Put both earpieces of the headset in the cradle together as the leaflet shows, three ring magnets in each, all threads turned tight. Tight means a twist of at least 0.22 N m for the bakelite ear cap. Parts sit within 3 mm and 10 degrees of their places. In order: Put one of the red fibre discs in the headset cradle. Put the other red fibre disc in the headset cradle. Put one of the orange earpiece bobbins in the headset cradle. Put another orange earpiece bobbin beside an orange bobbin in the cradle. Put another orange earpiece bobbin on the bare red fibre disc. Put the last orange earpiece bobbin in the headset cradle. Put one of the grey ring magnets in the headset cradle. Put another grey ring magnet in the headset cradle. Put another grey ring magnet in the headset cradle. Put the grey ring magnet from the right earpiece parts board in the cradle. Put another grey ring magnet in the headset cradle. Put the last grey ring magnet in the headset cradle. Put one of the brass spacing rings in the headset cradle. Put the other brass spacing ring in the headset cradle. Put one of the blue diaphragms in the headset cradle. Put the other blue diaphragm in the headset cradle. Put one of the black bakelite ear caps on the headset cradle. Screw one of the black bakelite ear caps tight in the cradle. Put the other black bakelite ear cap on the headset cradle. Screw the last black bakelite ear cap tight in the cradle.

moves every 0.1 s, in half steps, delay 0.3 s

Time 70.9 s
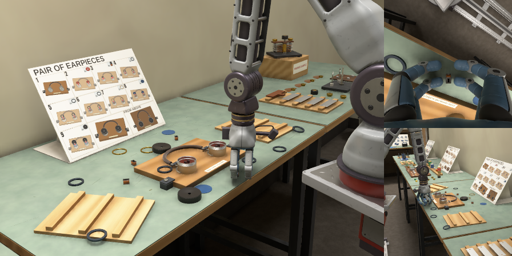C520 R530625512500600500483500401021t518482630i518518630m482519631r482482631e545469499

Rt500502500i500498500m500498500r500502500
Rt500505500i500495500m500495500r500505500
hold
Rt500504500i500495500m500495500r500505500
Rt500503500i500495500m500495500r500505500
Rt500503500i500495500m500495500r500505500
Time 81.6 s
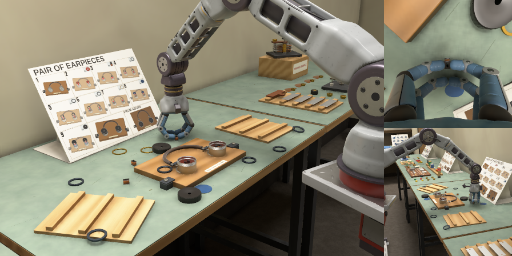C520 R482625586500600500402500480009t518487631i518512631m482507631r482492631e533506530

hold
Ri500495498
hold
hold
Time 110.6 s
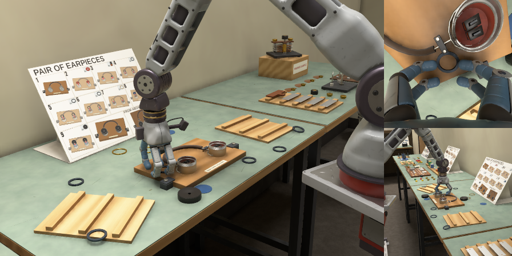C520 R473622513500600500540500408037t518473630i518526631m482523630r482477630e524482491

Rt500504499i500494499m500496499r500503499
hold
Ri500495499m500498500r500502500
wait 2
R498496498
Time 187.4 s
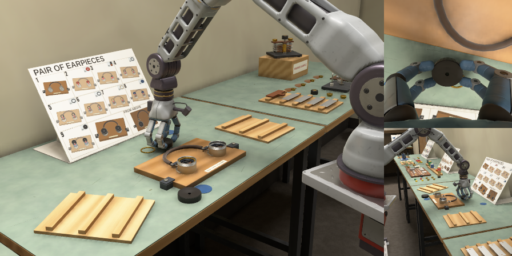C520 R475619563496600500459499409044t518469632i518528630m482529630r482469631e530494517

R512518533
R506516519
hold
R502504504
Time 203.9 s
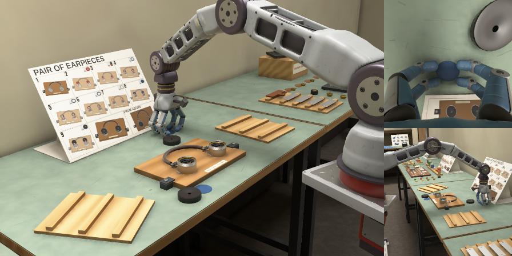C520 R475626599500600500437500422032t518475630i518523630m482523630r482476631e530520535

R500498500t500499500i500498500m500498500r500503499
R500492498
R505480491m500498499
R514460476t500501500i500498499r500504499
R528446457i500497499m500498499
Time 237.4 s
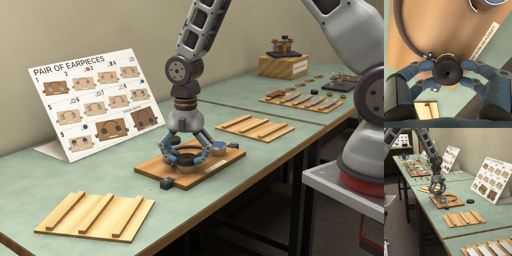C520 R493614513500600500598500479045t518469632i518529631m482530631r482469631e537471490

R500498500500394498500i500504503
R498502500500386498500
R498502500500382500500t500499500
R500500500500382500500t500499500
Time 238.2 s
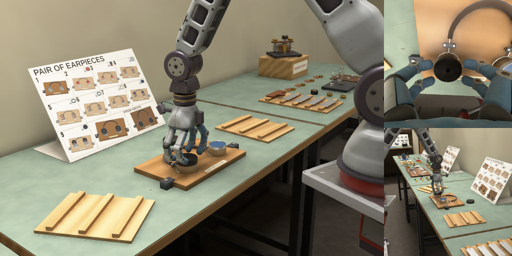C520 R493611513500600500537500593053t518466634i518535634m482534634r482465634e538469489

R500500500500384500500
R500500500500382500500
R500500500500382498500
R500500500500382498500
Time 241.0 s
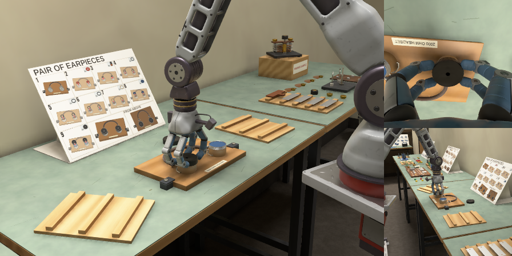C520 R493615513500600500429500430045t519469632i518530631m482529631r482470631e536471490

R500500500500610500500
R500500500500610500500
R500500498500612502500
R500500498500612502500
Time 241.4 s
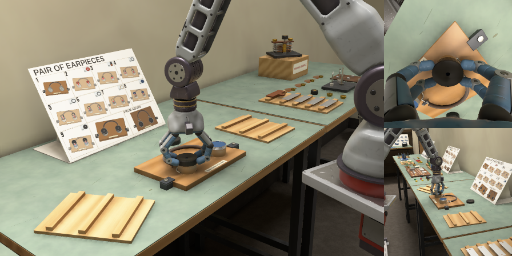C520 R493615513500600500400500506045t519469632i518530631m482529631r482470631e536471490

R500500498500610500500
R498500498500610500500
R498500498500612502500
R498500498502612502500
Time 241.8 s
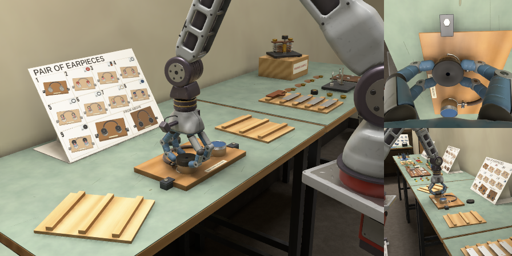C520 R493615513500600500430500571045t519469632i518530631m482529631r482470631e536471491

R498500500502610500500
R498500500500610500500
R498500500500612500500
R498500500500612500500
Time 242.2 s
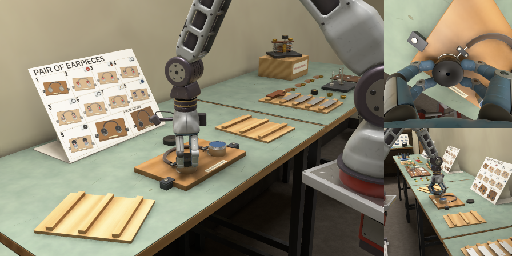C520 R493615513500600500515500599045t519470632i518530631m482530631r482470631e536471491

R498500500502610500500
R498500500502610500500
R498500500500608500500
R498500500500592500500
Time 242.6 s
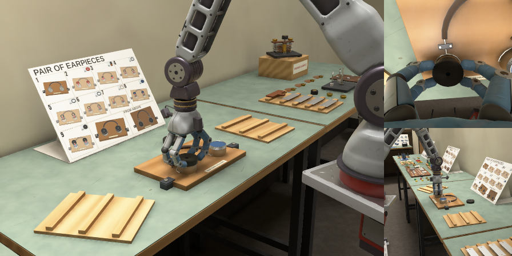C520 R493615513500600499577500564045t519470632i518530631m482530631r482470631e536471491

R500500500500568500500
R500500500500536500500
R500500500500512500500
Rt500508497m500489497r500511497
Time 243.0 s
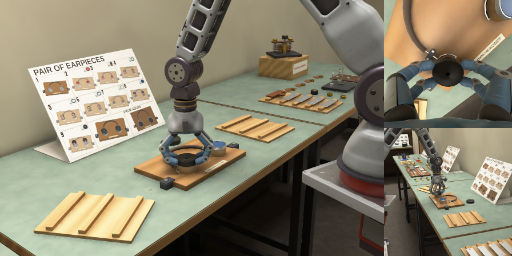C520 R493615513500600500600500492045t519470632i518530631m482530631r482470631e536471491

hold
Rt500506498i500491498m500492498r500508498
R500498500500498500500t500502499i500497499m500497499r500503499
R500496500500496500500t500500501i500501500m500501500r500499500
R500490500500492500500t500499502
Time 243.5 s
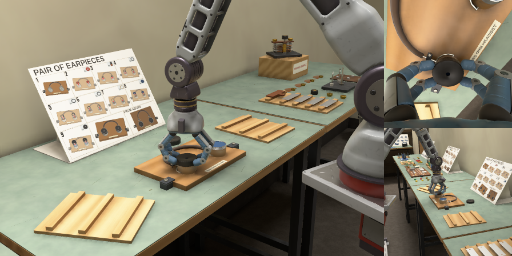C520 R493615513500600500597500476045t519470632i518530631m482529631r482470631e536471491

R498484500500484500500t500498502i500501500m500501500r500499500
R500484500500466500500t500498503i500501500m500501500r500499500
R500490500500442500500t500499502i500502501m500502501r500498501
R500496500500414500500t500499500i500504503m500504503r500496503
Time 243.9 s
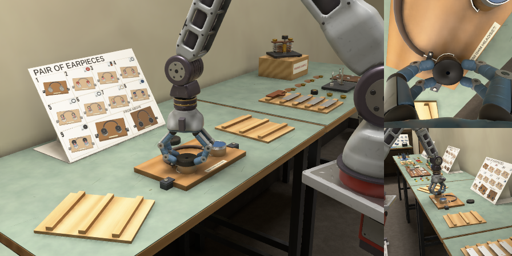C520 R493613513500600500599500483048t519468634i518532632m482531631r482469631e537470490

R500498500500394500500i500503503r500497503
R500500500500386500500t500499499
R500500500500384500500i500499500
R500500500500382500500
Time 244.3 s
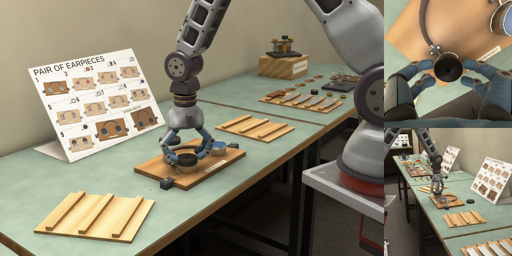C520 R493612513500600500595500532051t519467635i518534634m482533633r482466633e538470490

R500500500500382500500
R500500500500382500500
R500500500500382500500
R500500500500382500500
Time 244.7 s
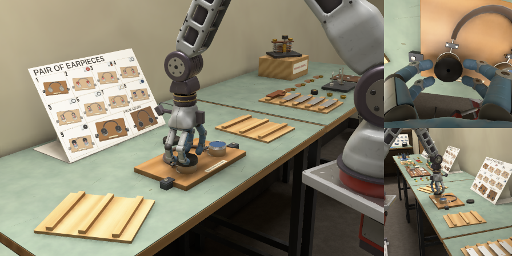C520 R493611513500600500526500596052t519466634i518534634m482535634r482465634e538470489

R500500500500384500500
R500500500500384500500
R500500500500382500500
R500500500500382500500
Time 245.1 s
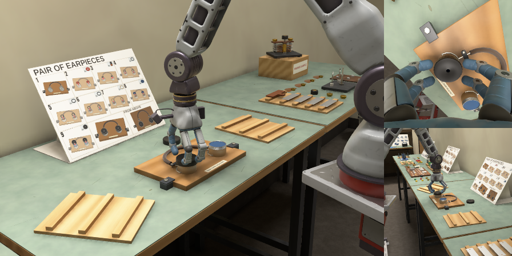C520 R493611513500600500451500587052t519466634i518534634m482535634r482465634e538470489

R500500500500382500500
R500500500500382500500
R500500500500382500500
R500500500500384500500
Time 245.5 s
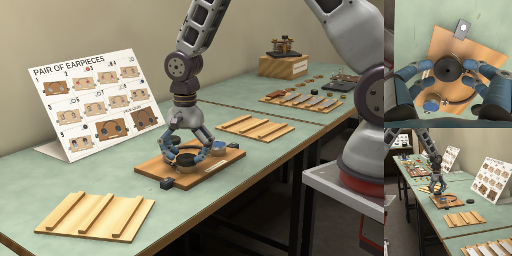C520 R493611513500600500402500518052t519466634i518534634m482535634r482465634e538469489

R500500500500384500500
R500504500500382500500
R500508500502386500500
R500512500502404500500
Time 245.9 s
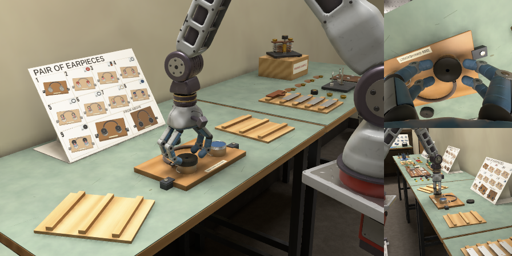C520 R493611513500600500423500436052t519466634i518534634m482535634r482465634e538469489

R500514500500428498500t500501498i500499498m500498498r500502498
R500512500500454498500t500502498i500497499m500497499r500503499
R500508500500476500500t500504498i500494498m500493498r500507498
R500502500500490502500t500502498i500498498m500498498r500502498
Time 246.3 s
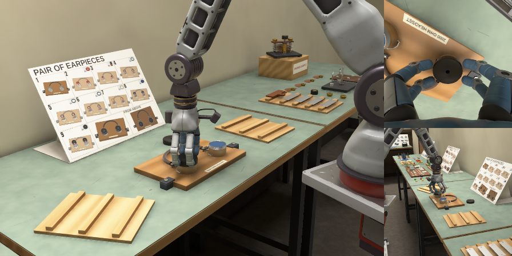C520 R493614513500600500495500400052t519466634i518534634m482534634r482466634e537471490

R500500500500494500500t500499500i500497498m500497498r500498500
R500500500t500499501i500499500m500499500r500501500
R500500500500504500500t500504500i500493499m500494499r500508498
R500500500500526500500t500508499i500488497m500489497r500514496
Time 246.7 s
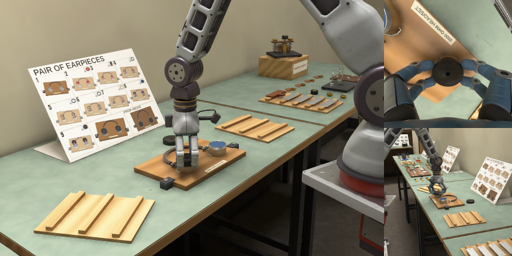C520 R493615513500600500507500400047t519468632i518531632m482531632r482468632e536471490

R500500500500552500500t500508498i500488496m500488496
R500500500500580500500
R500500500500600500500
R500500500500608500500
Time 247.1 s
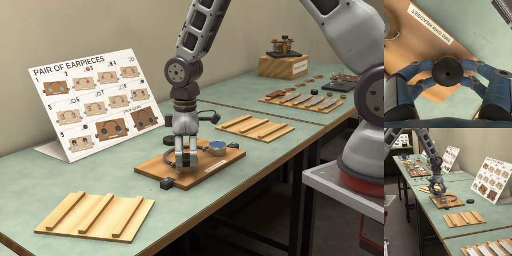C520 R493615513500600500488500401044t519469633i518529632m482529632r482470632e536471490

R500500500500610502500
R500500500500612502500
R500500500500612500500
R500500500500610500500
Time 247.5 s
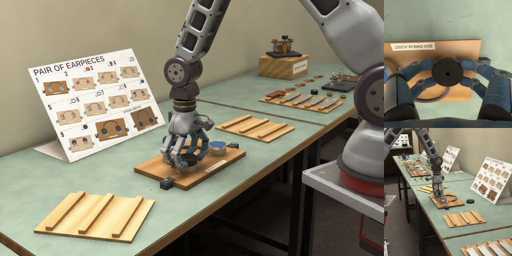C520 R493615513500600500422500438044t519469633i518529632m482529632r482470632e536471491

R500500498500610500500
R500500498500612500500
R500500498500612502500
R500500498500610502500
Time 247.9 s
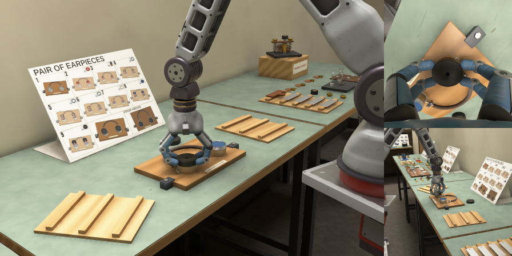C520 R493615513500600500401500516044t519469633i518529632m482529632r482470632e536472491

R500500498500610500500
R500500498500612500500
R500500498500612500500
R498500498500610500500
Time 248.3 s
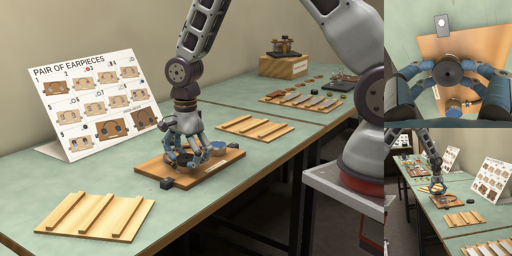C520 R493615513500600500445500584044t519469633i518529632m482529632r482470632e536471491

R498500498500610500500
R498500498502612500500
R498500498502612500500
R498500498500610500500
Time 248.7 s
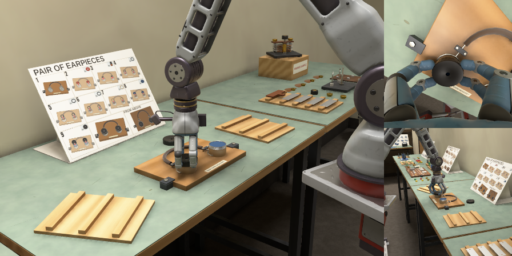C520 R493615513500600499525501597044t519470633i518530632m482529632r482470632e536472491

R498500500500610500500
R498500500500612500500
R498500500500608500500
R498500500500590500500
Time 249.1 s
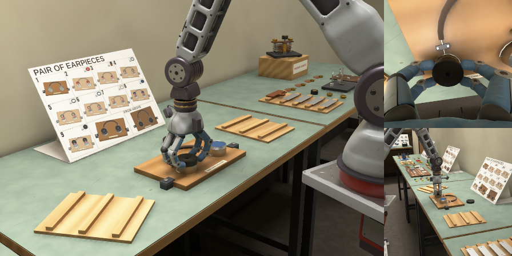C520 R493615513500600500588500547044t519470632i518530632m482529632r482470632e536472491

R498500500500568500500
R498500500500538500500
hold
hold
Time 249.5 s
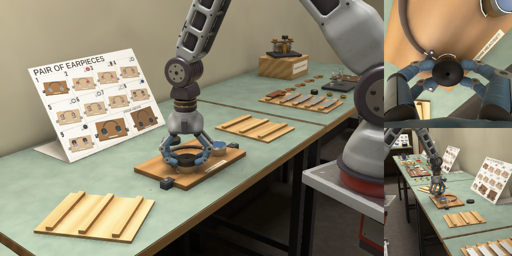C520 R493615513500600500598500481044t519470633i518530632m482529632r482470632e536472491

R498498500500496500500t500505498i500491497m500491497r500508497
R498496500500494500500t500502499i500497499m500497499r500503499
R498490500500490500500t500500501i500501500m500501500r500500501
R498484500500484500500t500499500r500499501
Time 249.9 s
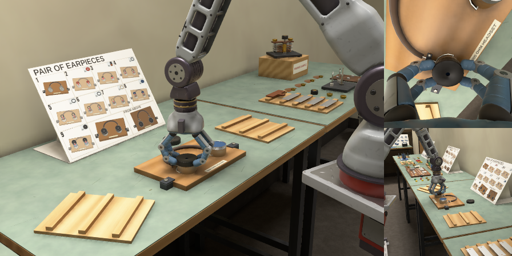C520 R493615513500600500597500476044t519470633i518530632m482529632r482470632e536472491

R500482500500466500500t500499501m500501500r500499502
R500488500500446500500t500498502i500501500m500501500r500498503
R500496500500422500500t500497503i500504501m500504501r500497503
R500500500500402500500t500498500i500504502m500505502r500497501
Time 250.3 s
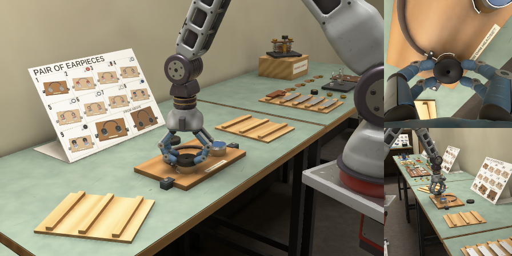C520 R493613513500600500599500486046t519469633i518531632m482530632r482470633e537471490

R500500500500392500500m500504502r500499499
R502500500500390500500t499499499r500499498
R500500500500390500500m500500501
R500500500500392500500
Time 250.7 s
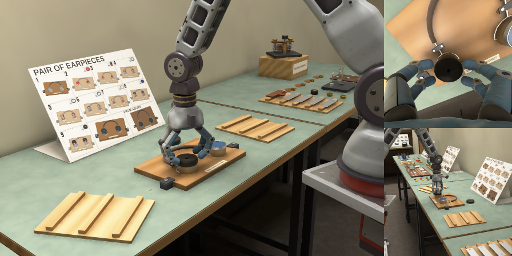C520 R493612513500600500588500547052t519467635i518534633m482534633r482466636e538470489

R500500500500392500500
R500500500500390500500
R500500500500390500500
R500500500500390500500
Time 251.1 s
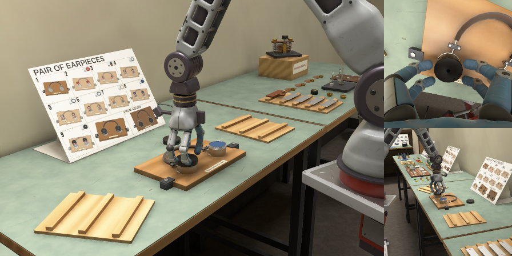C520 R493612513500600500526500596053t518466634i518535634m482535634r482466634e538470489

R500500500500392500500
R500500500500392500500
R500500500500390498500
R500500500500390498500
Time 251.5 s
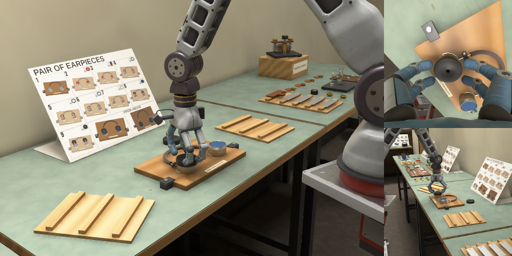C520 R493612513500600500447500585053t518466634i518535634m482535634r482466634e538470489

R500500500500390500500
R500500500500392500500
R500504500500392500500
R500508500500394500500
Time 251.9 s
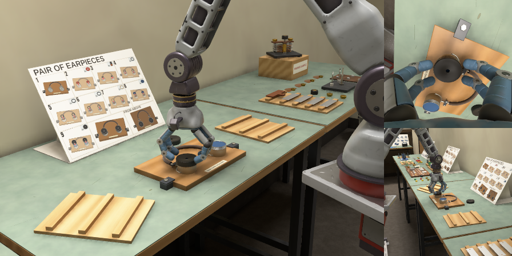C520 R493612513500600500402500519053t518466634i518535634m482535634r482466634e538470489

R500512500500410500500
R500514500500432500500t500502498i500498498m500499498r500501498
R500512500500458500500t500502499i500496499m500497499r500503499
R500506500500478500500t500504498i500493498m500493498r500507498
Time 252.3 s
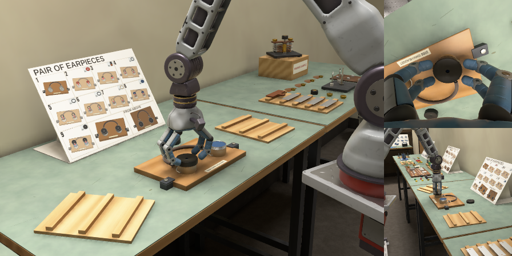C520 R493613513500600500421500438053t518466634i518535634m482535634r482466634e537470490

R500502500500490500500t500500499i500498498m500498497r500502498
R500502500500494500500t500498501i500497498m500497498r500499500
Rt500500501i500499500m500499500r500501500
R500500500500502500500t500505499i500494498m500494499r500508498
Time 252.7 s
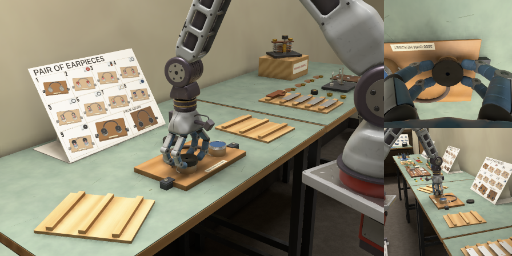C520 R493615513500600500436500423047t518468633i518531632m482531633r482469633e536471490

R500498500500524500500t500509497i500489497m500489497r500513496
R500500500500548500500t500509497i500488496m500488496r500513495
R500498500500574500500r500512496
R500498500500594500500t500507498
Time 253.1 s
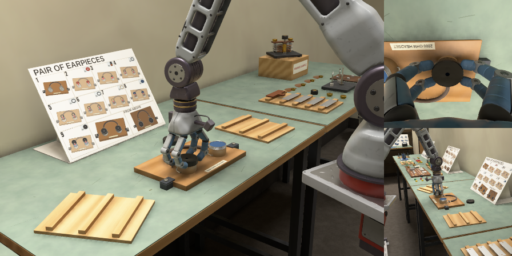C520 R493615513500600500432500427045t518469633i518529631m482530632r482470632e536472491

R500498500500602500500
R500498500500602500500
R500498500500602500500
R500498498500604500500
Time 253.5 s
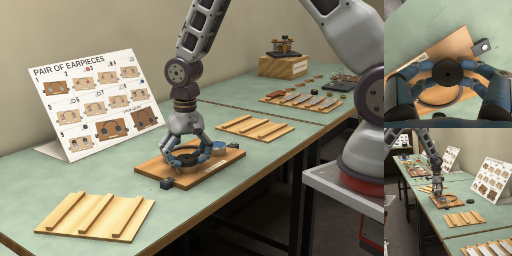C520 R493615513500600500402500482045t518469633i518529631m482529632r482470632e536472491

R500500498500604500500
R500500498500602500500
R500498498502602500500
R500498498502602500500
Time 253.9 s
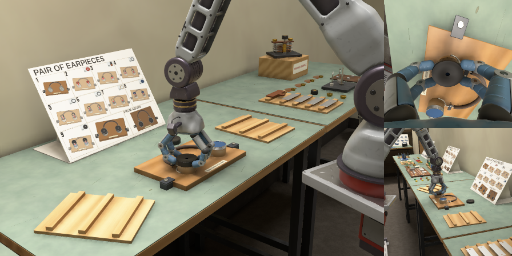C520 R493615513500600500412500548045t518469633i518529631m482529632r482470632e536472491

R500500498500602500500
R500500498500602500500
R498498498500590500500
R498498498500576500500
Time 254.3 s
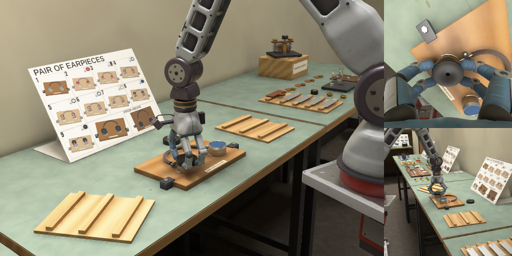C520 R493615513500600500469500595045t518469633i518530631m482529632r482470632e536472491

R498500498500560500500
R498500498500548500500
R498500498500544500500
R498498500500542500500
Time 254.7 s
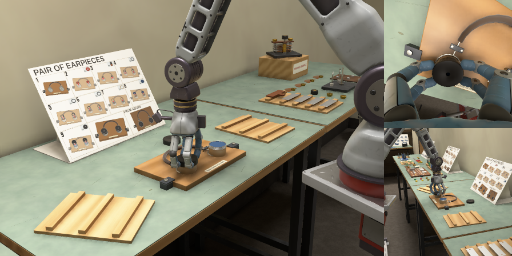C520 R493615513500600500536500593045t518469633i518530631m482530632r482470632e536472491

R498498500500542500500
R498500498500542500500
R498500498500542500500
R498498500500542500500
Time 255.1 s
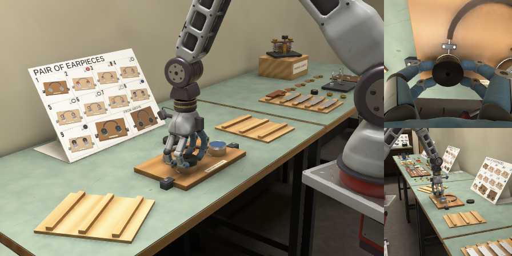C520 R493615513500600500564500577045t518469633i518530631m482529632r482470632e536472491

R498498500500542500500
R498500500500540500500
R498500500500526500500
hold
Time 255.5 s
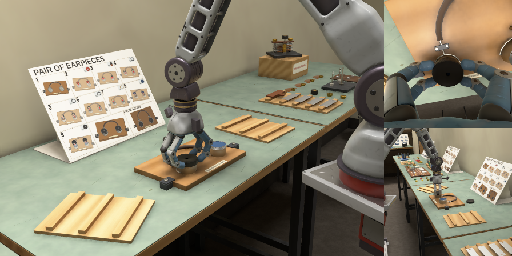C520 R493615513500600500582500557045t518469633i518530631m482530632r482470632e536472491

hold
R498498500t500505498i500491497m500491497r500508497
Rt500502499i500497499m500497499r500503499
R498496500t500500501i500501500m500501500r500499500
R498494500t500499500
R500490500t500499501i500501500r500499500
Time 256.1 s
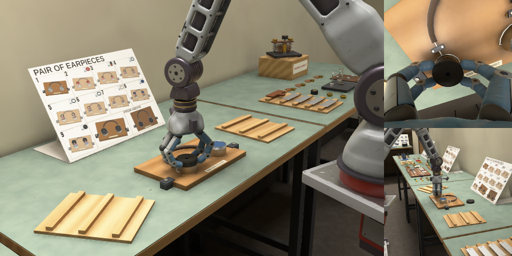C520 R493615513500600500589500545045t518469633i518530631m482530632r482470632e536472491

R500486500t500499502i500501500m500500499r500499500
R500484500t500497505i500503501m500503500r500497500
R500484500i500504503m500504502r500496502
R500488500t500498501i500504504m500505504r500495504
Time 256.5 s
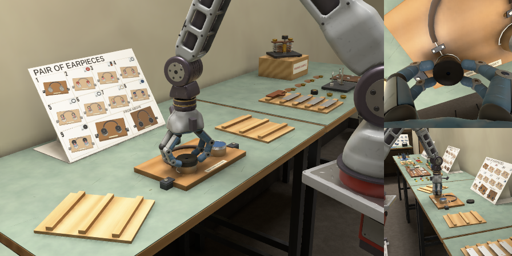C520 R493614513500600500590500544047t518468634i518531632m482531632r482469632e537471490

R500496500t500500497m500503503r500497503
Rm500501502
hold
R500498500t500499500
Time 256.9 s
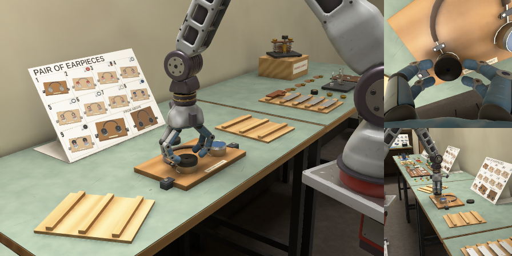C520 R493611513500600500590500544054t518465638i518535634m482535634r482465634e539469489

R500492500t500498501
R499486506500498500500
R494478523500484500500
R492472539500466500500
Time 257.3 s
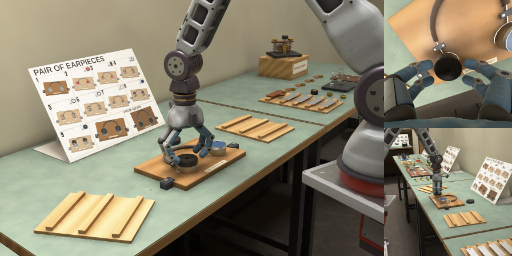C520 R493611513500600500590500544055t518465635i518536636m482536636r482464635e539469489

R490478553500444500500
R486488560500428500500
R486498560500418500500
R488500558500414500500
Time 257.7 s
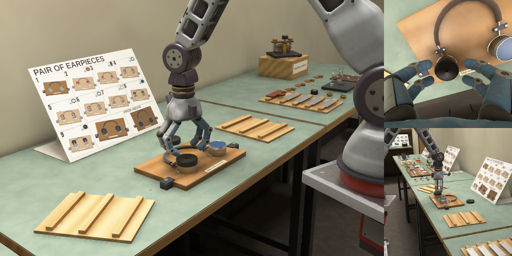C520 R492606518500600500583500555056t518464636i518536636m482536636r482464635e541468490

R490504553500412500500
R489506551502410500500
R489506549502410500500
R489508547500410500500
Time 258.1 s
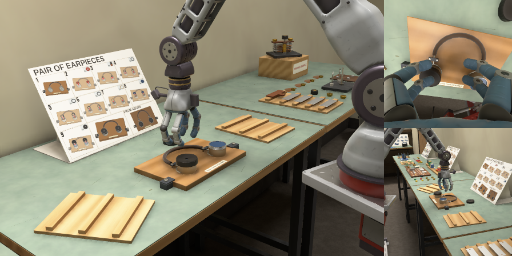C520 R489605532500600499531501595056t518464636i518536636m482536636r482464635e540472498

R491508547500410500500
R491510545500410500500
R489510545500410500500
R489512547500408500500
